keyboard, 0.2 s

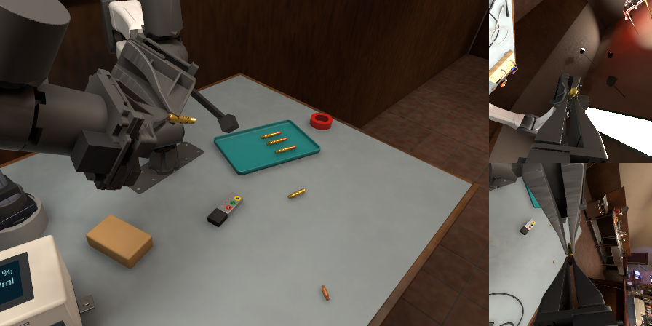R -90 220 360, 69 49 53, 49 -86 16, 6. L -76 232 384, -2 -15 -99, 52 -85 12, 9. Camera 527, 3 62 78, 100 -5 0

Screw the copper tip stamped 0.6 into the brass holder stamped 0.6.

R> d1 i11 e9 j12 x4 L> x5
